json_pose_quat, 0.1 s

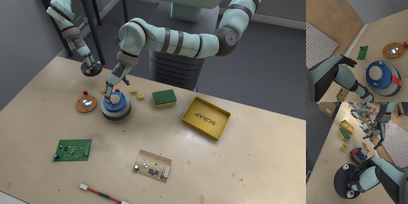R 425 -312 857, 0 1 -100, 59 81 0, 25, tips 13 21 104, 18 59 105, 4 57 105. L 541 -120 889, 1 1 -100, -95 30 0, 81, tips 13 10 103, 18 -89 104, 3 -90 105. Base. Camera 851 103 1353, -54 -17 -82, -32 95 2
{"right": {"position": [0.425, -0.312, 0.857], "rotation": [0.002, -0.308, -0.951, -0.003], "gripper": 0.025, "thumb": [0.013, 0.021, 0.104], "index": [0.018, 0.059, 0.105], "middle": [0.004, 0.057, 0.105]}, "left": {"position": [0.541, -0.120, 0.889], "rotation": [0.004, -0.590, 0.808, 0.000], "gripper": 0.081, "thumb": [0.013, 0.010, 0.103], "index": [0.018, -0.089, 0.104], "middle": [0.003, -0.090, 0.105]}, "base": [0.000, 0.000, 0.000]}

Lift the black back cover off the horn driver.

{"right": {"position": [0.425, -0.312, 0.817], "rotation": [0.001, -0.308, -0.952, -0.001], "gripper": 0.010, "thumb": [0.015, 0.041, 0.098], "index": [0.017, 0.045, 0.101], "middle": [0.004, 0.051, 0.103]}, "left": {"position": [0.541, -0.147, 0.877], "rotation": [0.003, -0.574, 0.819, -0.006]}}
